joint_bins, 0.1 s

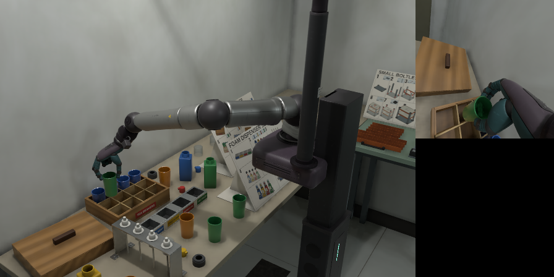R joints -69 81 -67 66 -78 -47 126, 582 467 187, 0 0 -100, 69 73 0, 46, tips 15 15 125, 24 75 125, 6 76 125, -10 43 56, -22 42 51. Torso joints 880. Base. Camera -637 1313 1026, 59 -68 -43, -76 -65 0

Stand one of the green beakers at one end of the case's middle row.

129 128 128 127 127 128 129 83 128 128 128 128 128 128 128 128 128 128 128 128 128 128 128 128 128 128 128
